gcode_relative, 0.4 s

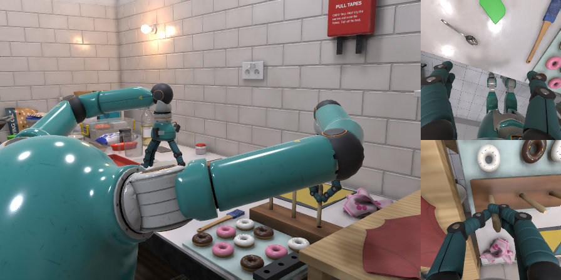R 606 -357 899, 8 5 -100, 27 96 7, 0, tips 0 -7 145, 12 3 145, -12 9 147. L 509 134 940, 0 0 -100, 0 -100 0, 126, tips 0 75 145, 12 -74 147, -12 -74 147. Base. Camera -360 -654 1246, 81 56 -19, 57 -82 -2

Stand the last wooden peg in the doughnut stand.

T1 G91 G1 X-0.7 Y0.1 Z-2.6 A0.0 B-1.9 C0.0 S0.0
